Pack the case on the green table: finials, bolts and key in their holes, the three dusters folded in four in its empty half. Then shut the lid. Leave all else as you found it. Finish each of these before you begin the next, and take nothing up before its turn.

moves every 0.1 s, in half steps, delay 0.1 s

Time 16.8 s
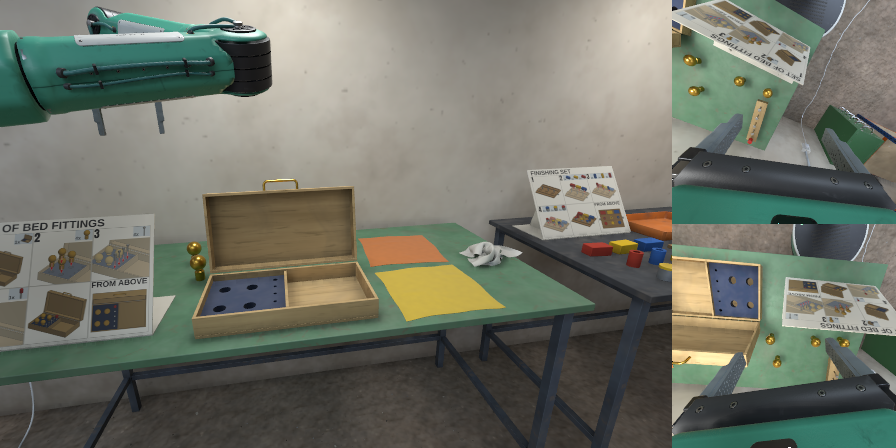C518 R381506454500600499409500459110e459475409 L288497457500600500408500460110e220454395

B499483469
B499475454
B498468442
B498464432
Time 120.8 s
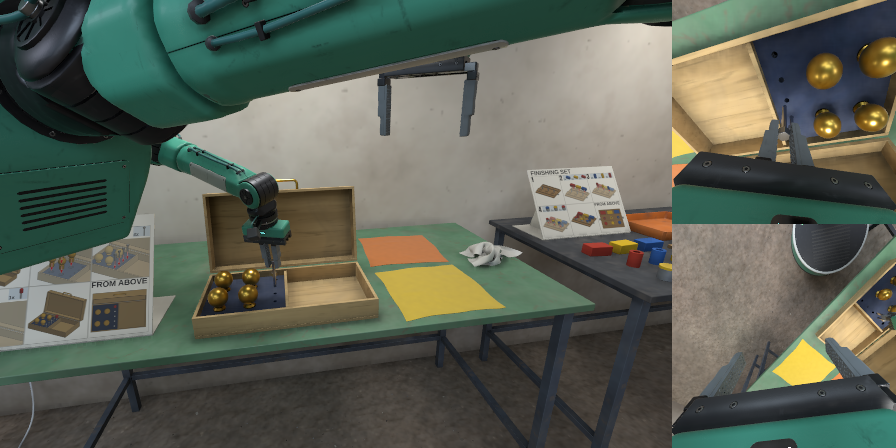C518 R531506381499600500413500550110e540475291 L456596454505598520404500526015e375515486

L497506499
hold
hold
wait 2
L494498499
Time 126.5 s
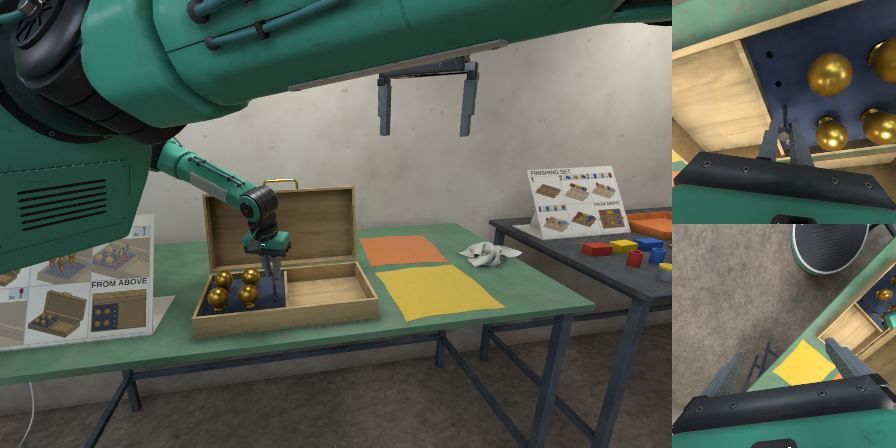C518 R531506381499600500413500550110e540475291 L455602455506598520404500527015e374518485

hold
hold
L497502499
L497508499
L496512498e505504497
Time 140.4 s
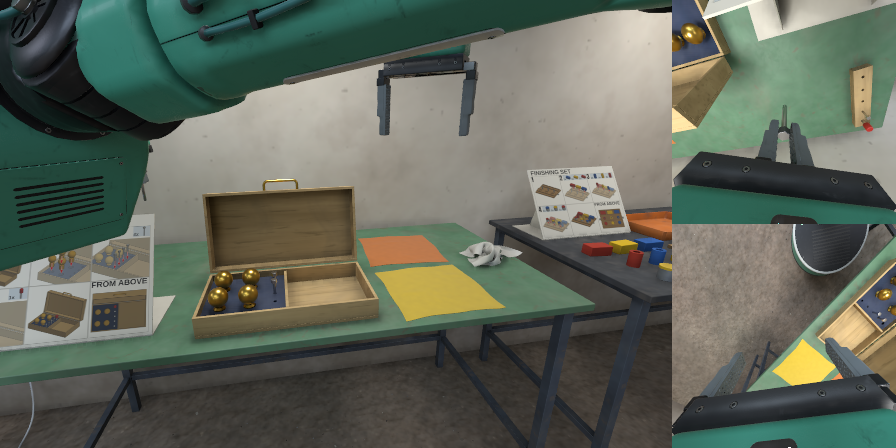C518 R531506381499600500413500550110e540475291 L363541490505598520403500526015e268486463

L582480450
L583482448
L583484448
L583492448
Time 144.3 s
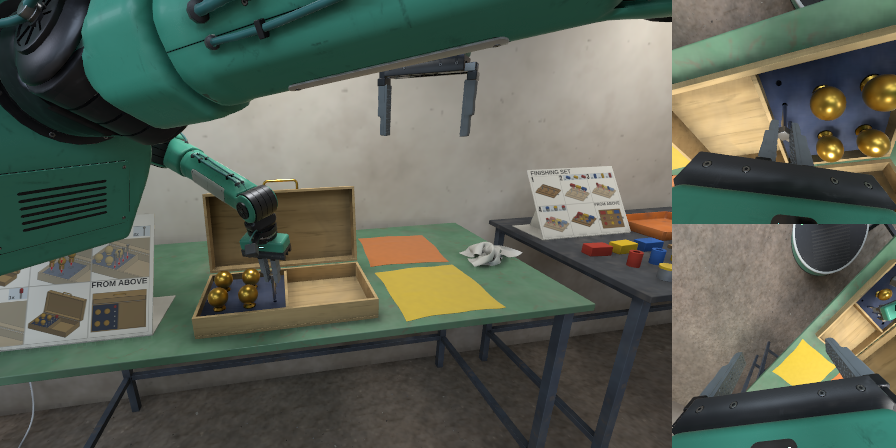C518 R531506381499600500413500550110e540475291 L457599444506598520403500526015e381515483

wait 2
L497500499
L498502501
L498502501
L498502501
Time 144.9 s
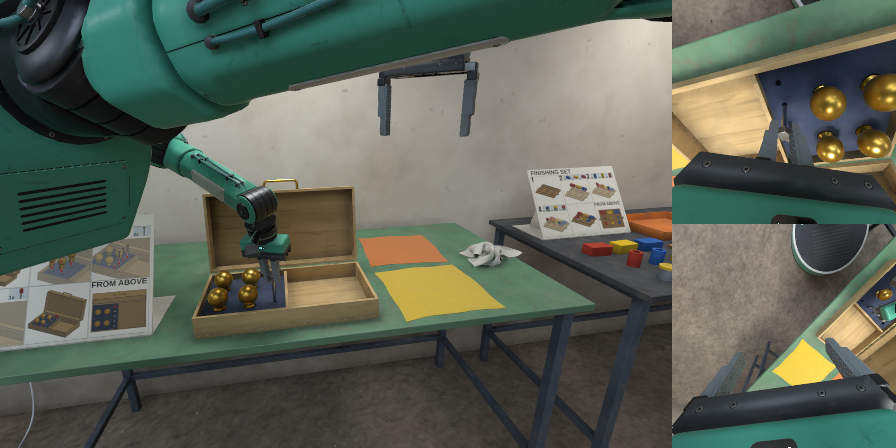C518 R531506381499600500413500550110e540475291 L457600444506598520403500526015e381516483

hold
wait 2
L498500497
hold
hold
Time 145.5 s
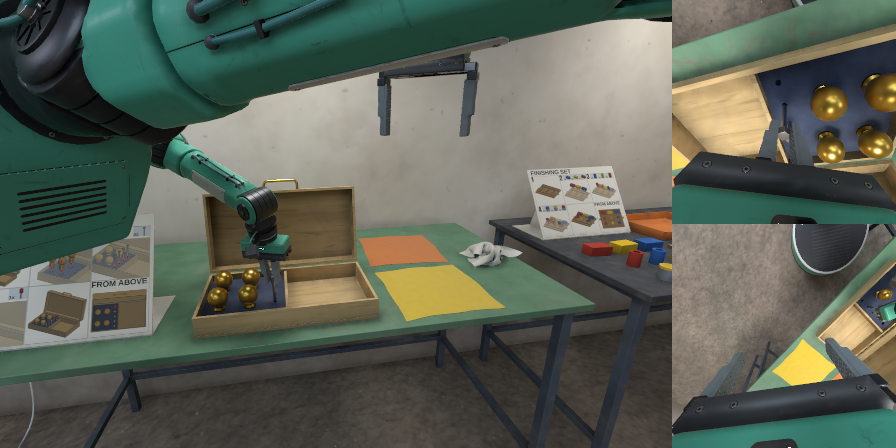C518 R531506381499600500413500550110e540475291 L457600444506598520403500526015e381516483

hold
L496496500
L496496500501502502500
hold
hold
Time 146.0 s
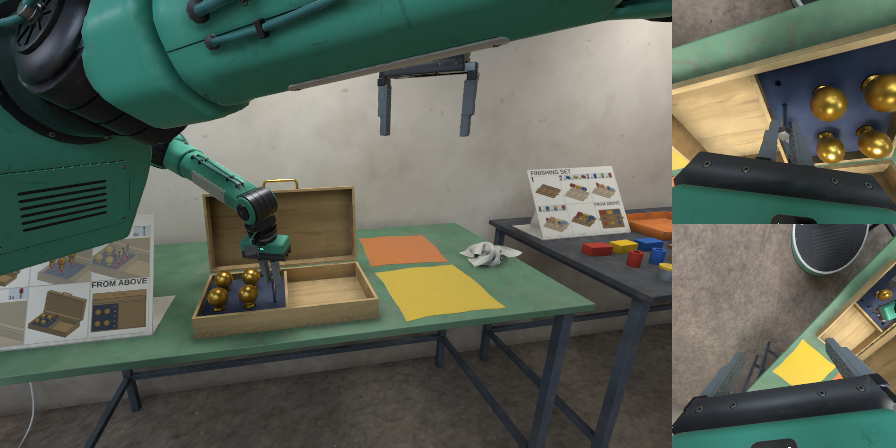C518 R531506381499600500413500550110e540475291 L457600444505598520404499527015e381516483

hold
hold
L497500499
L497504499
L497506499
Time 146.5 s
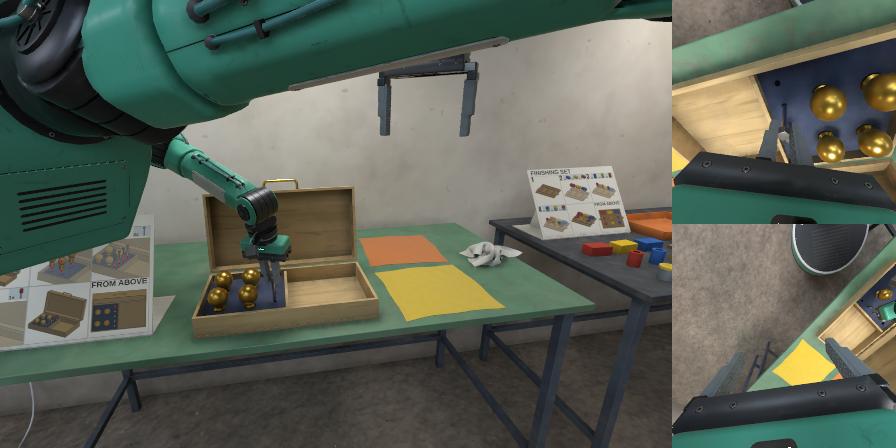C518 R531506381499600500413500550110e540475291 L457601444505598520404499527015e381516483

L499504498
L499504498
hold
L497502499
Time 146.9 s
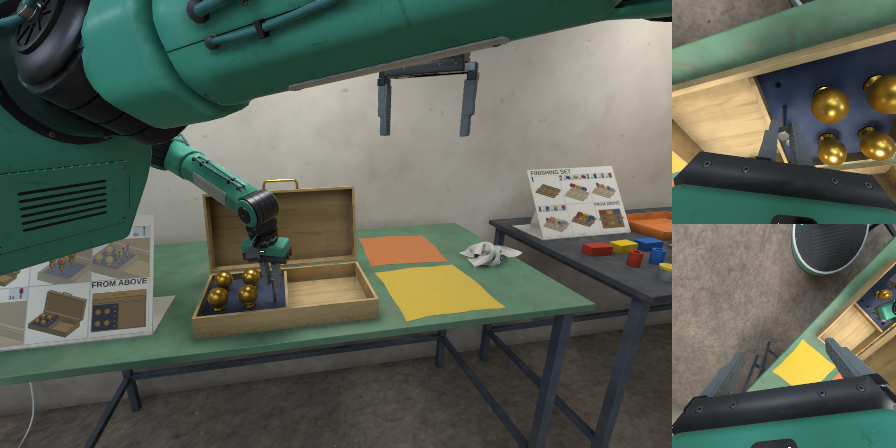C518 R531506381499600500413500550110e540475291 L457602444505598520404499527015e382517482

hold
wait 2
L497502499
L497506499
L497510499501498497500
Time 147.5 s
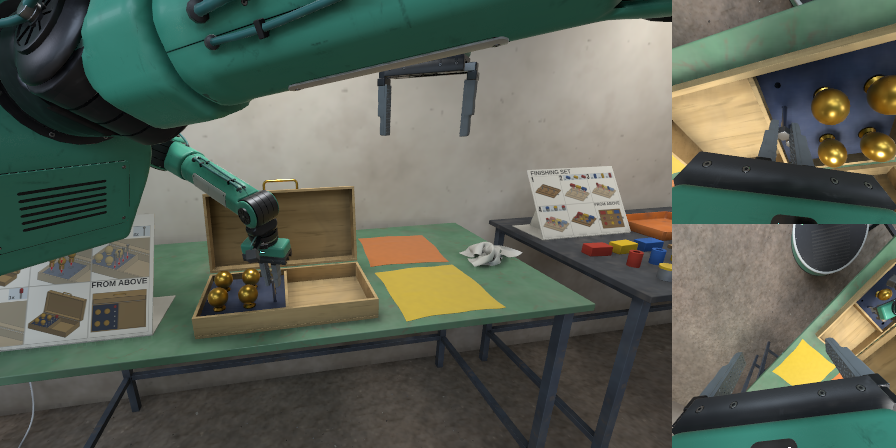C518 R531506381499600500413500550110e540475291 L457603444505598520404499527015e381518482

L497514499
L496516500
L497516499
L497514499
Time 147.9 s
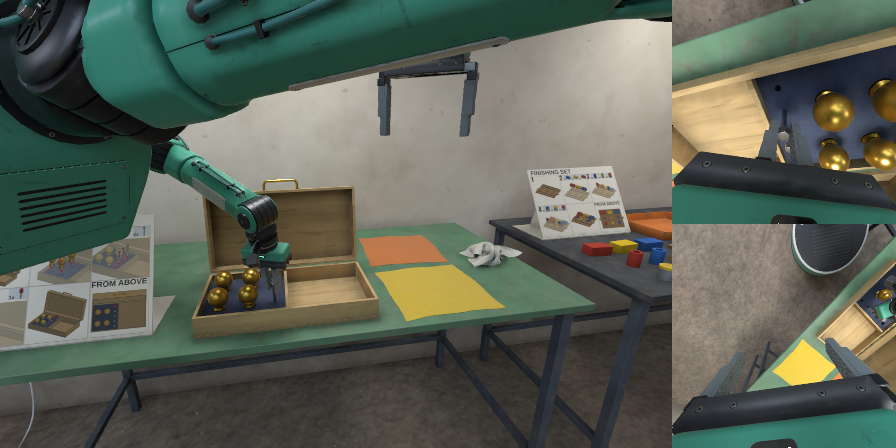C518 R531506381499600500413500550110e540475291 L457606444506598521403500526015e381520481

L497510499
hold
hold
hold
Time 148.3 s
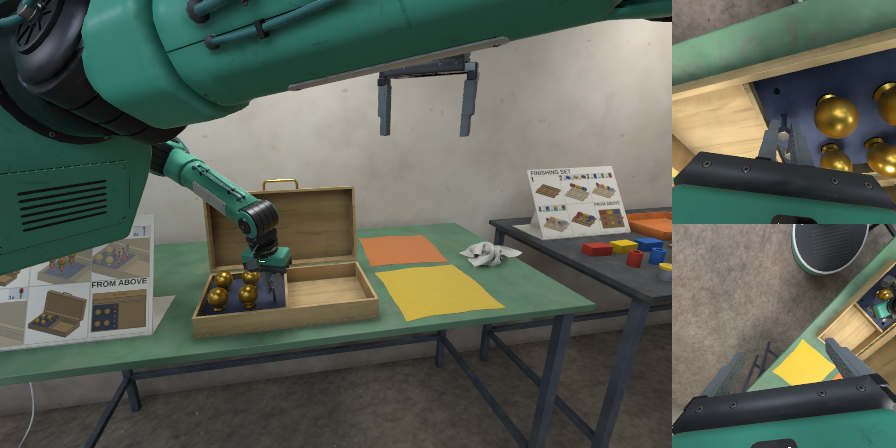C518 R531506381499600500413500550110e540475291 L457608444506598520403500526015e381521481

L497498499500500500511
hold
hold
hold
hold
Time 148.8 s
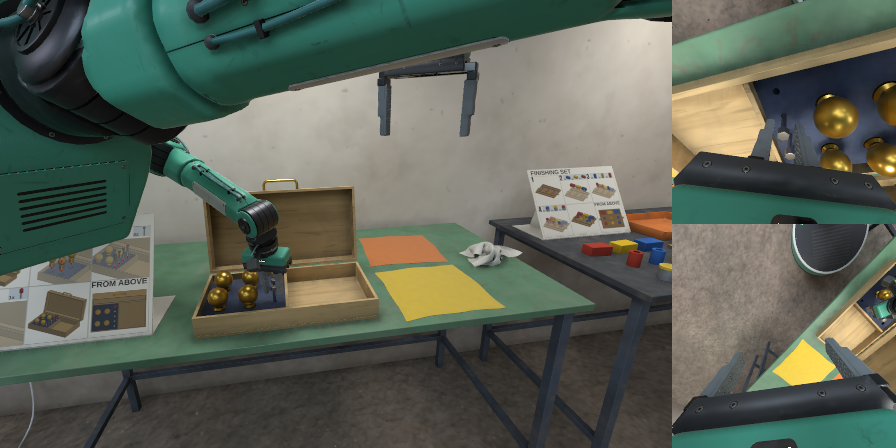C518 R531506381499600500413500550110e540475291 L457608444506598520403500526026e381521481

hold
L499482498e504486502
L499462498e503474508
L498436497e500464512
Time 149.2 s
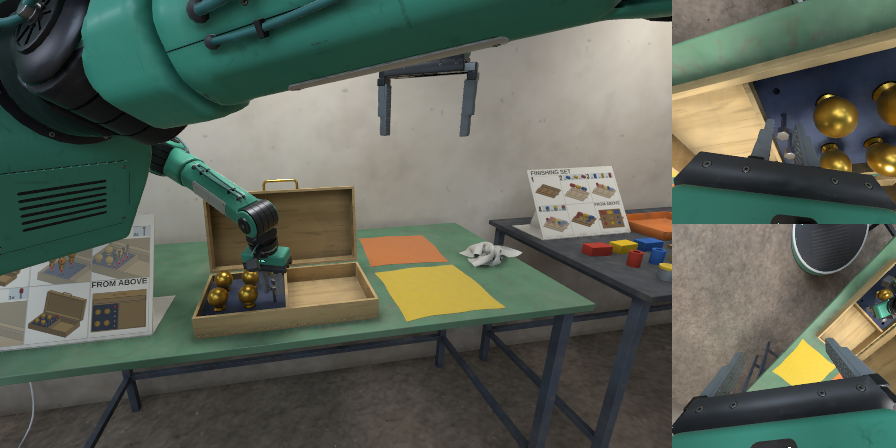C518 R531506381499600500413500550110e540474291 L457605444506598521403500526026e381518482

L496422493e500458514
L494404494e496450517
L489398493e493444519
L479394492e486446519
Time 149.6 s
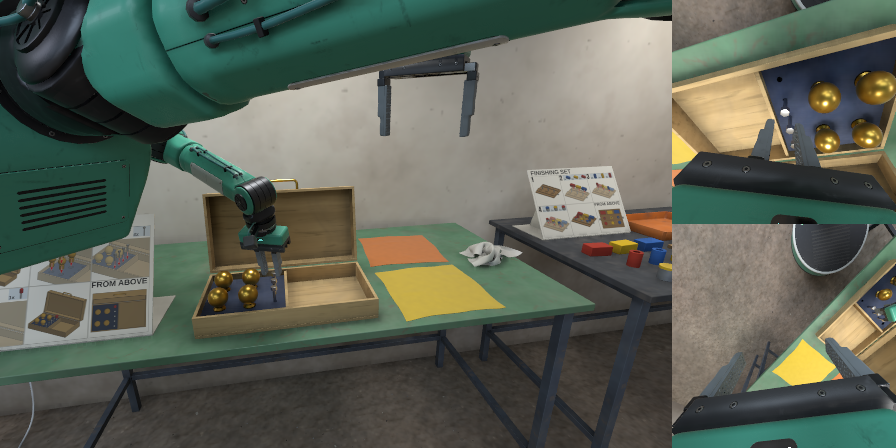C518 R531506381499600500413500550110e540475291 L456589443506598521404500526026e380508485

L469398491e481444519
L460398492e474444519
L454402491e471444518
L447406495e462444519
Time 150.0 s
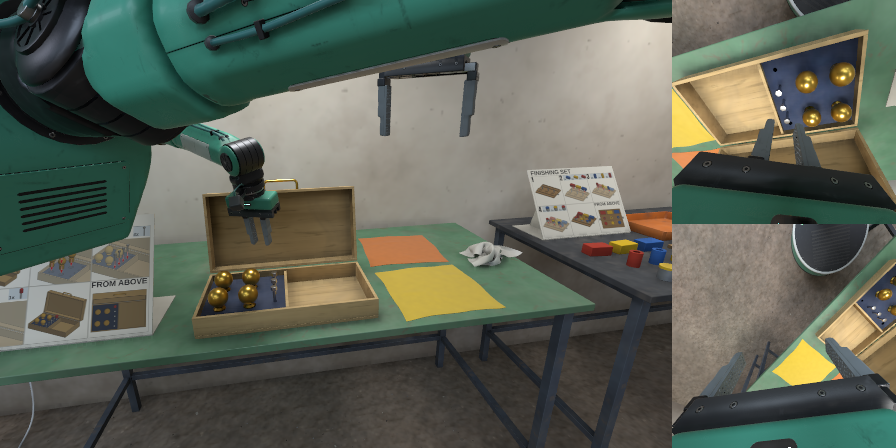C518 R531506381499600500413500550110e540475291 L450567442506598521404500526026e375496489

L440412502
L429426519
L418446535
L409464550
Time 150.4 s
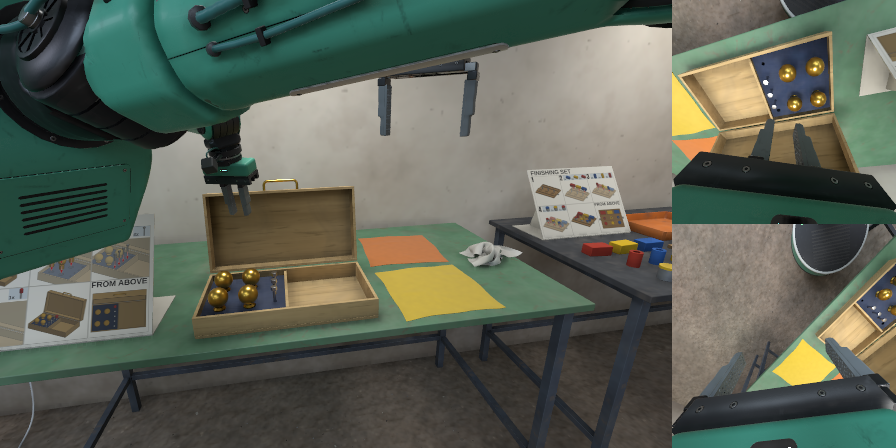C518 R531506381499600500413499550110e540475291 L437551444506598521404500526026e361487493

L405476555e381482514
L406482557e376484505
L410482557e376486498
L409484558e372494489
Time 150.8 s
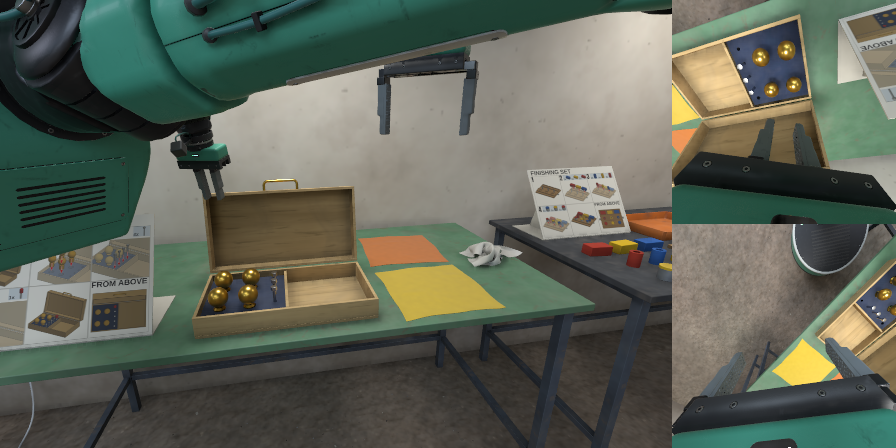C518 R531506381499600500413500550110e540476291 L418546456506598521404500526026e335485495

L410478557e370486481
L406486557
L407482559498498501500
L407484559
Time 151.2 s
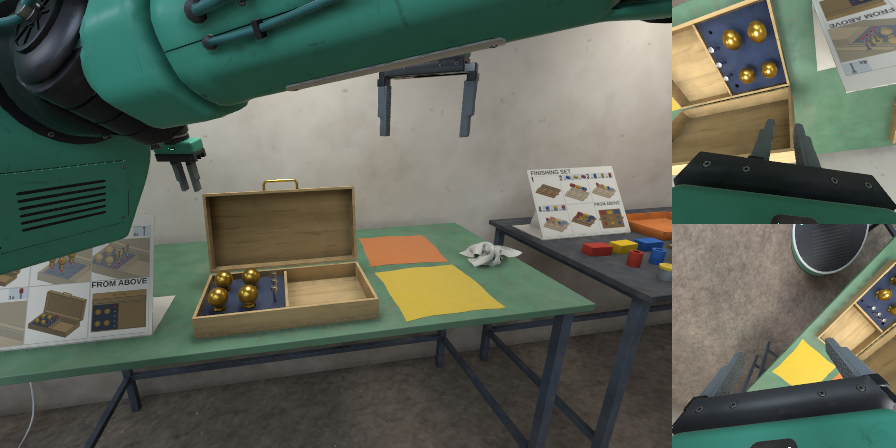C518 R531506381499600500413499550110e540475291 L400542468506598520403501526026e307483489

L408488556
L408494556e389502440
L408500556e400504435
L408508556e408508433
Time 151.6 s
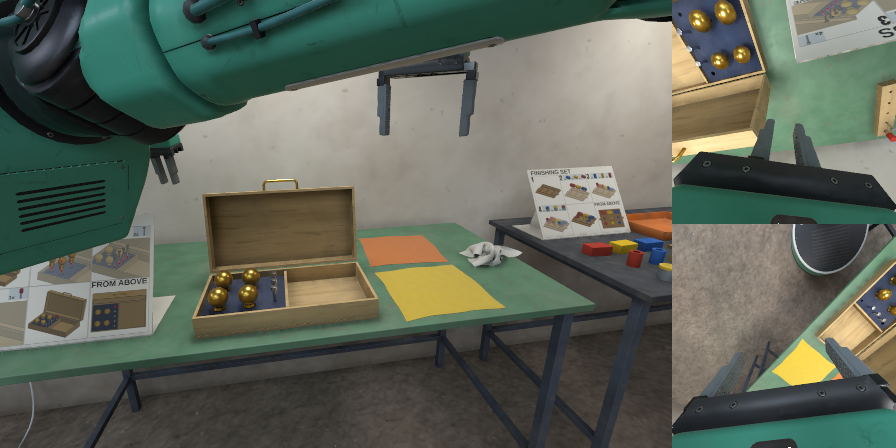C518 R531506381499600500413500550110e540475291 L382541480506598520403501526026e283484476

L407516554
L408516556
L408518556
L408516556
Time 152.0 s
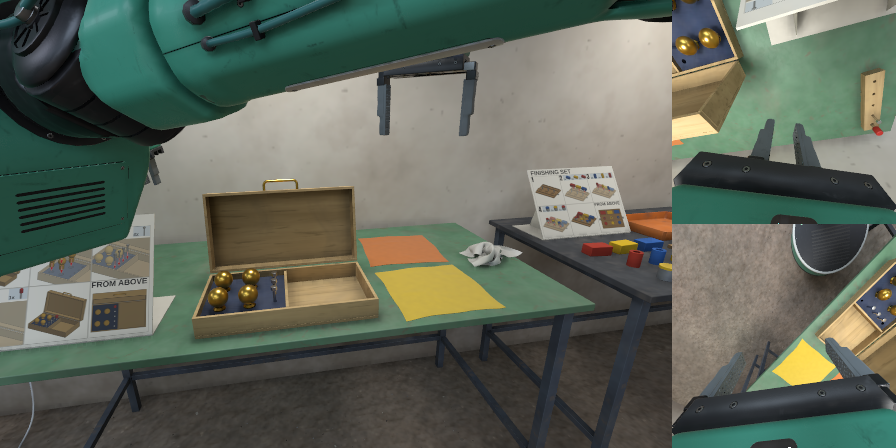C518 R531506381499600500413500550110e540475291 L363544492506598520403501526026e267487461

L409516555
L408516553
L408516553
L408516553
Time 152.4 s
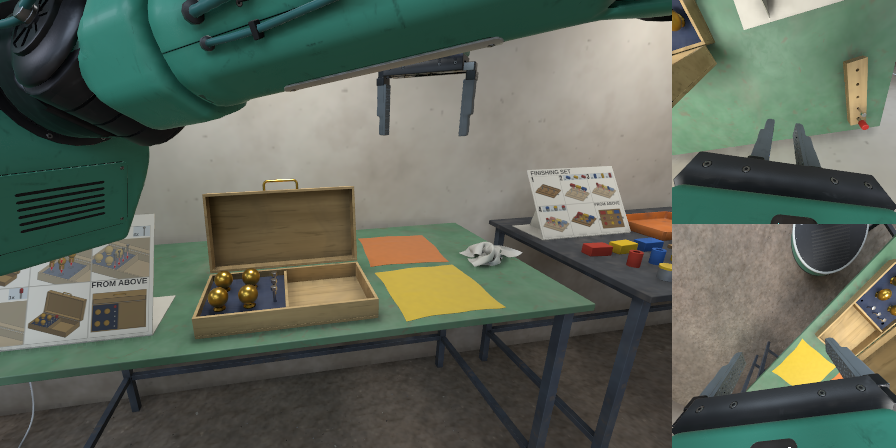C518 R531506381499600500413500550110e540475291 L344547503506598520403501526026e257488449

L409518555
L411518554
L410520552
L409526548
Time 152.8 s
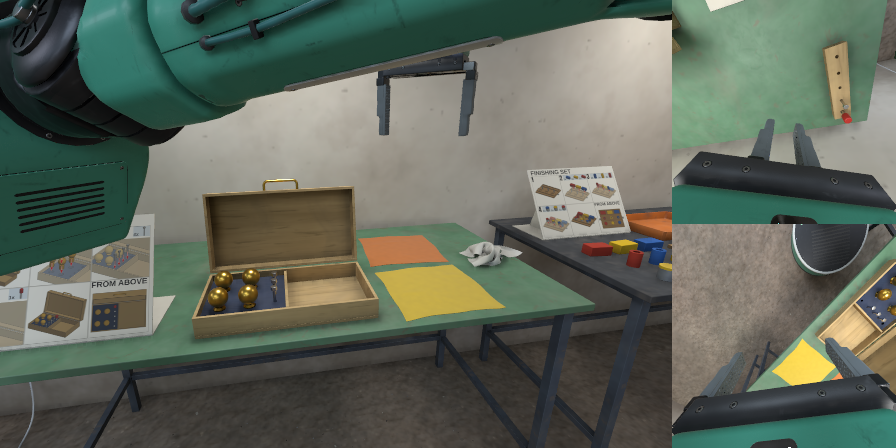C518 R531506381499600500413500550110e540475291 L326552515506598520403501526026e253488442

L409534543
L413544534
L415552530
L416558527
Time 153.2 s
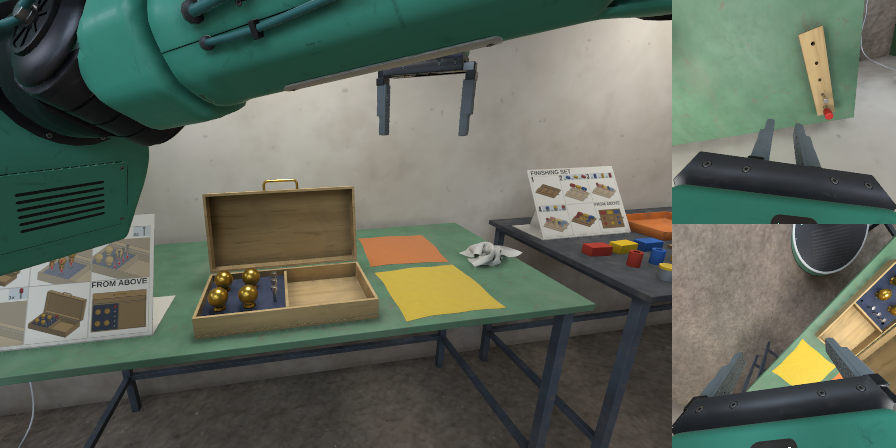C518 R531506381499600500413500550110e540475291 L307560524506598520403501526026e252488438

L417560526
L419564525
L426566525
L441576526
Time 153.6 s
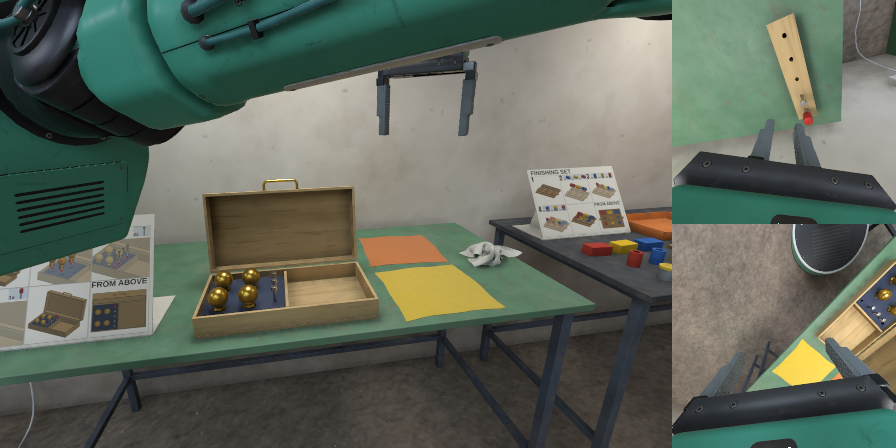C518 R531506381499600500413500550110e540475291 L290573530506598520403501525026e252488440

L457586525
L478588521
L495580518
L505564511e527512542
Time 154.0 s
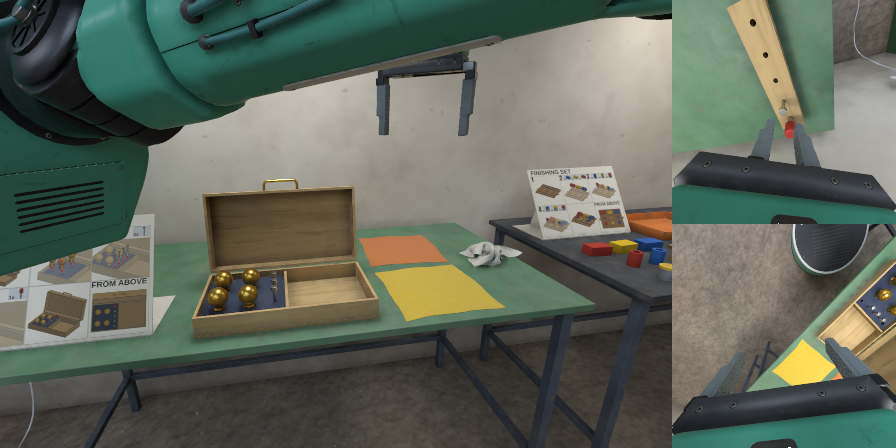C518 R531506382499600500413500550110e540475291 L282591535506598520403501525026e257490449

L504544507e523508533
L502522503e514504522
Le505502511
L501498497
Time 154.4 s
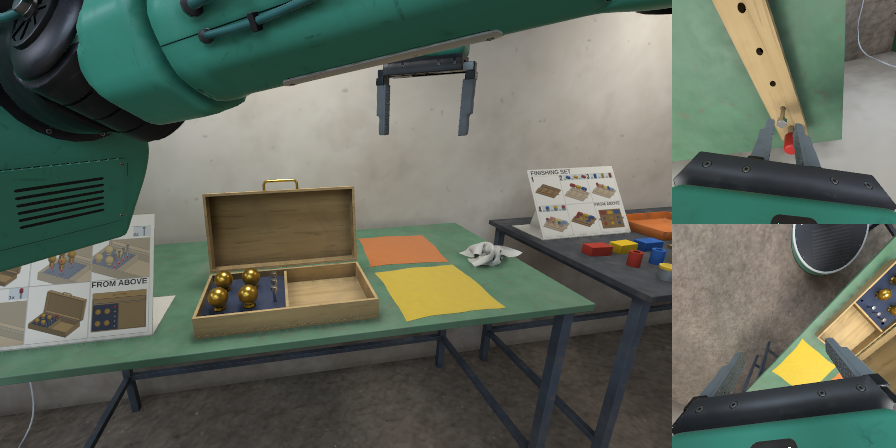C518 R531506382499600500413500550110e540475291 L283600537506598520403500525026e260491453

hold
L501498497500502500500
hold
hold
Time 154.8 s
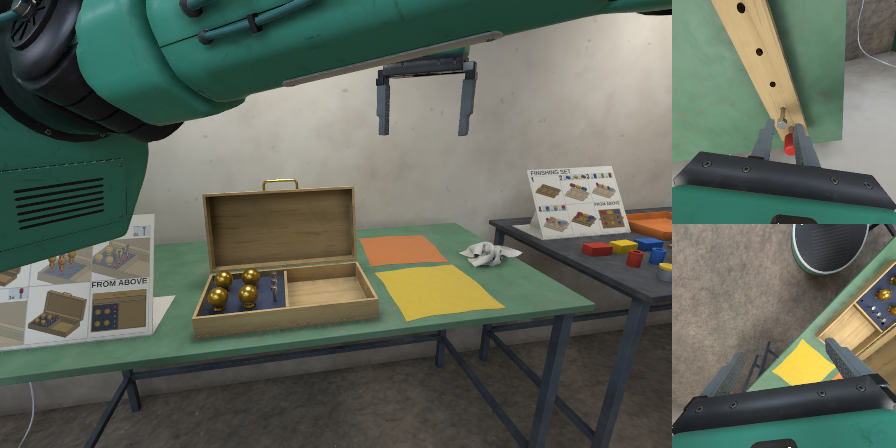C518 R531506381499600500413500550110e540474291 L283600537506598520403500526026e260491453

hold
hold
L502496496
hold
hold
L501498497
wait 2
L500504500
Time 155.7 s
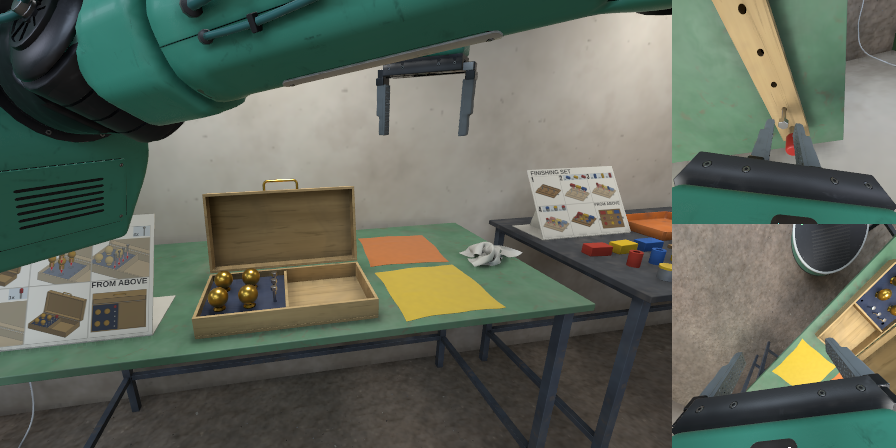C518 R531506381499600500413500550110e540474291 L284600537506598520403501526026e260491453

L501510502
L502516503
L502520506
L502524506
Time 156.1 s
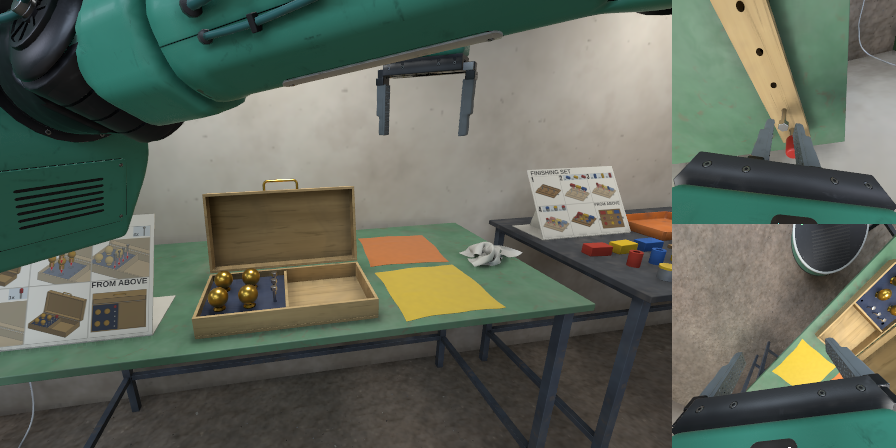C518 R531506381499600500413500550110e540474291 L284602538506598520403501526026e262492456

L502524506
L503520505
L502514503
hold
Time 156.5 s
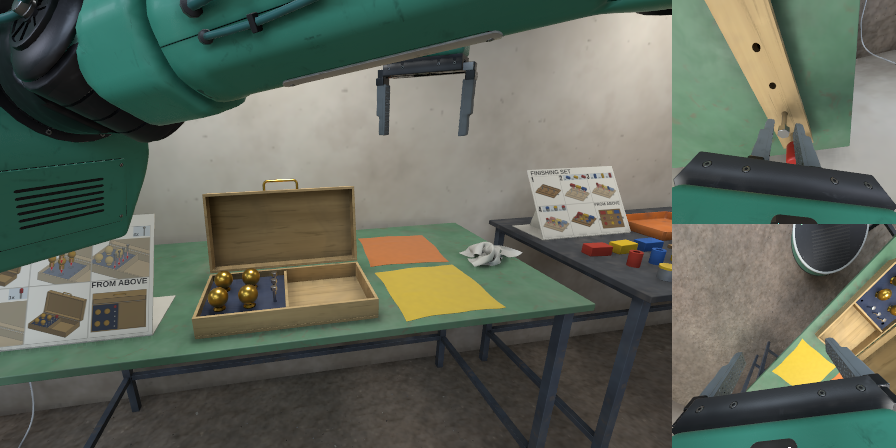C518 R531506382499600500413500550110e540475291 L284607539506598520403501526026e265494459

hold
hold
L499498498501500502493
hold
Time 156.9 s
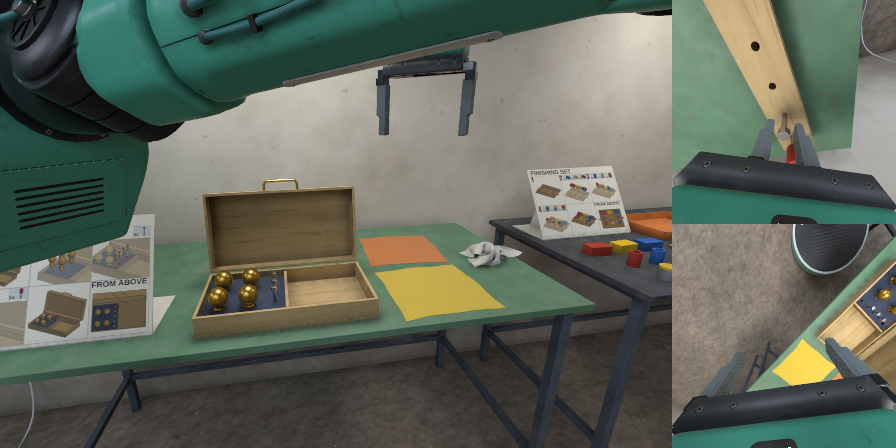C518 R531506381499600500413500550110e540475291 L284608539505598520403500526023e265495459

L501498497500500500493
L501498497500500500493
L501498497500500500494
hold
